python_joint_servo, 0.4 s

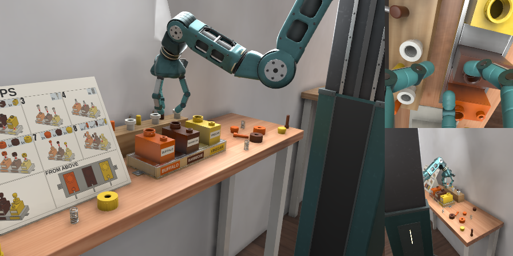R joints 52 14 103 -25 -84 -144, 304 -358 139, 1 0 -100, 4 100 0, 44, tips 0 -30 153, 27 15 153, -26 15 152. Torso joints 813. Base. Camera 826 513 397, -55 -78 -30, -82 57 4
arm.servo_j([0.904, 0.239, 1.791, -0.432, -1.468, -2.510])
arm.gripper.move(0.044)
arm.move_thumb(0.000, -0.030, 0.153)
arm.move_index(0.027, 0.015, 0.153)
arm.move_middle(-0.026, 0.015, 0.152)
torso.move(0.813)
base.move(0.000, 0.000, 0.000)

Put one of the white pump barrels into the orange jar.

arm.servo_j([0.966, 0.403, 1.494, -0.502, -1.400, -2.360])
arm.move_thumb(0.000, -0.030, 0.152)
